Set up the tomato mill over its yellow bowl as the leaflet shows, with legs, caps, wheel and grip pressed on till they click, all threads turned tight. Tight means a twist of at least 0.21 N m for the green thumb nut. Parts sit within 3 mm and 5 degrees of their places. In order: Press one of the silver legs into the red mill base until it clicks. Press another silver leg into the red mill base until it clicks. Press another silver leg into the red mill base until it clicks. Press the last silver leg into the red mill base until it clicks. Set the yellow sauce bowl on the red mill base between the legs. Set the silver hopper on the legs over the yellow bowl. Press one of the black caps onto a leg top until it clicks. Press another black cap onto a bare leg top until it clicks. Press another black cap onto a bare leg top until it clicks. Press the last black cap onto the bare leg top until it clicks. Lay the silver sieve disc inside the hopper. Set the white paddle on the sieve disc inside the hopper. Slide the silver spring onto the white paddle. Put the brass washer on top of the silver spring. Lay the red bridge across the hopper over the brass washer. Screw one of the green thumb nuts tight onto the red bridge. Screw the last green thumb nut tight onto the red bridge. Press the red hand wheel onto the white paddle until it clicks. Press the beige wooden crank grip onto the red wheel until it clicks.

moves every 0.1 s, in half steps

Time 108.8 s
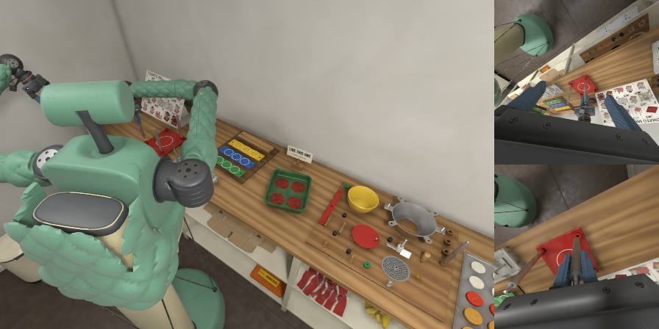C544 R331728572500600500432500574017e448653524 L254671536542590505488500599110e198665419

R503512497
hold
hold
hold
hold
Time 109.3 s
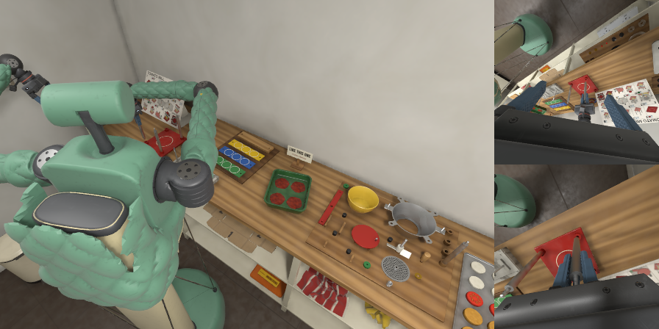C544 R331730571500600500432500574017e448654524 L254671536542590505488500599110e198665419

R502496498
R504496499
R507496497
hold
hold
